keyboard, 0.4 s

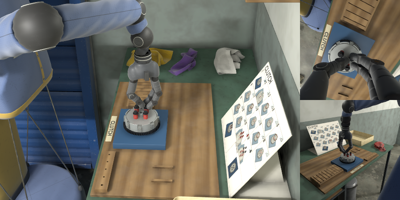R -44 875 1294, 0 100 0, 96 0 27, 0, tips 0 -12 175, 15 7 176, -15 12 178. Base. Camera 1805, -2 56 83, 100 3 0

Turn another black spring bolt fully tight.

> r11 s1 q20 z13 thumb 0 -1 0 index 0 1 0 middle 0 1 0
